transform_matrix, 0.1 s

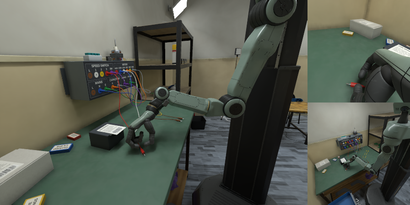R 537 -308 820, 24 37 -90, 83 -55 -1, 7, tips 22 37 129, 24 76 130, 8 52 89, -13 48 79. Base. Camera 868 90 1173, -69 -67 -28, -69 73 -3
matrix: 0.498 0.834 0.237 0.537 0.749 -0.551 0.368 -0.308 0.437 -0.006 -0.899 0.820; gripper: 0.007; thumb: 0.022 0.037 0.129; index: 0.024 0.076 0.130; middle: 0.008 0.052 0.089; ring: -0.013 0.048 0.079
base: 0.000 0.000 0.000

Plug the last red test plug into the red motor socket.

matrix: 0.499 0.832 0.241 0.540 0.748 -0.554 0.364 -0.306 0.437 -0.001 -0.899 0.804; gripper: 0.008; middle: 0.008 0.053 0.089
